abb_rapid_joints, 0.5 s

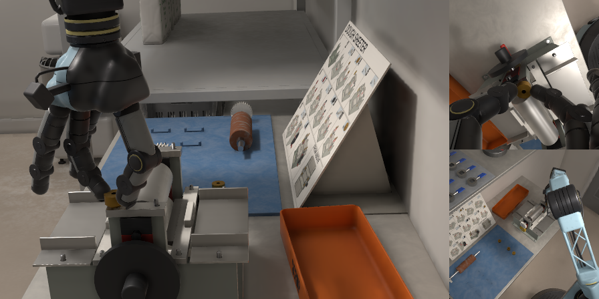R joints 6 45 -41 93 35 54 149, 663 -389 197, 1 0 -100, -88 47 -1, 17, tips 0 -21 175, 30 97 176, 0 19 178, -30 94 177. Torso joints 541. Camera 892 -1083 503, -12 93 -35, 99 12 -4
MoveAbsJ [5.5,45.0,-40.7,93.5,35.2,54.5,149.4], vmax, fine, tool0;
g_MoveTo 16.8;
Set_thumb [0.0,-21.4,175.1];
Set_index [30.3,97.1,175.8];
Set_middle [0.0,18.6,177.6];
Set_ring [-30.3,94.5,176.6];
Set_torso [540.7];

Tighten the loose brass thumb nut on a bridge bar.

MoveAbsJ [3.1,46.9,-44.9,93.3,39.1,56.4,166.6], vmax, fine, tool0;
g_MoveTo 18.9;
Set_thumb [0.0,-22.5,175.2];
Set_index [30.3,97.3,175.7];
Set_middle [0.0,19.3,178.3];
Set_ring [-30.3,94.4,176.7];
